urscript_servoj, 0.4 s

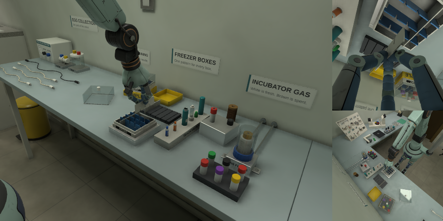R joints 1 19 114 1 19 -94, 503 -7 121, 33 0 -94, -3 100 -1, 0, tips 0 -7 146, 5 4 145, -4 4 145. Torso joints 247. Base. Camera -2 -529 469, 68 56 -47, 65 -76 4
servoj([0.0158, 0.3239, 1.9825, 0.0200, 0.3400, -1.6402])
rq_move(255)
set_thumb([0.000, -0.007, 0.146])
set_index([0.005, 0.004, 0.145])
set_middle([-0.004, 0.004, 0.145])
set_torso([0.247])
set_base([0.000, 0.000, 0.0000])

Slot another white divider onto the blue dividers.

servoj([-0.0078, 0.2831, 2.1299, 0.0271, 0.2530, -1.6282])
rq_move(174)
set_thumb([0.000, 0.024, 0.122])
set_index([-0.029, -0.017, 0.108])
set_middle([0.030, -0.018, 0.107])
